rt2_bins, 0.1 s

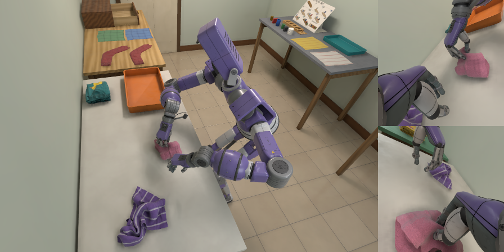R 466 64 68, 0 0 -100, 65 76 -1, 7, tips 14 27 125, 21 48 125, 5 50 126, -13 48 122. L 442 254 102, 5 -6 -100, -77 64 -8, 25, tips 14 -27 125, 21 -67 125, 4 -67 125, -13 -68 122. Base. Camera 619 855 1034, -23 -66 -71, -96 28 5

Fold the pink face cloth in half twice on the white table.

0 128 128 126 128 128 128 255 128 128 128 128 128 128 128 128 128 128 128 128 128 128 128 128 128 128 187 128 128 128 128 128 128 128 128 128 128 128 128 128 128 128
